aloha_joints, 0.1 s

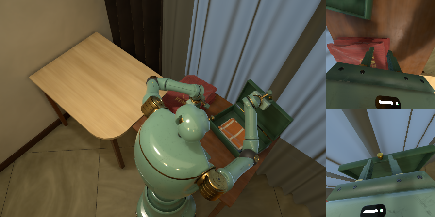R joints 69 0 -49 77 30 -94 78, 687 -11 361, 87 0 -49, 0 -100 -1, 44. L joints 45 52 -46 133 115 -136 25, 364 234 201, 10 0 -99, -99 0 -10, 38. Torso joints 369. Base. Camera -325 -385 1615, 31 44 -84, 83 -56 2
[0.793, 0.905, -0.795, 2.321, 2.007, -2.381, 0.442, 0.35, 1.201, -0.002, -0.858, 1.345, 0.531, -1.644, 1.355, 0.40, 0.369, 0.000, 0.000, 0.000]

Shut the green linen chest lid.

[0.794, 0.904, -0.795, 2.320, 2.007, -2.381, 0.442, 0.35, 1.207, -0.004, -0.864, 1.320, 0.525, -1.618, 1.347, 0.40, 0.369, 0.000, 0.000, 0.000]
